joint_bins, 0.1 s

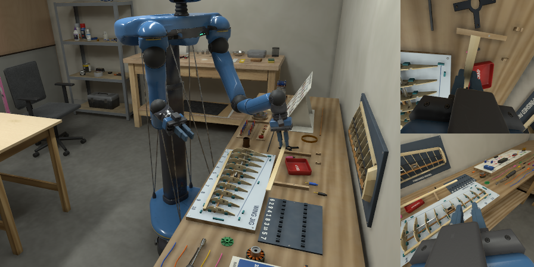R joints 33 -16 144 34 -66 -28, 467 -330 204, 94 0 -34, 0 -100 0, 23. L joints -14 36 82 -8 -108 129, 646 101 93, 19 8 -98, 87 46 21, 17. Torso joints 627. Base. Camera 1448 -1096 752, -70 59 -40, 65 76 -2

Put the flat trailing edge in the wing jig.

128 128 128 128 128 128 62 119 130 124 126 129 134 0 128 128 128 128
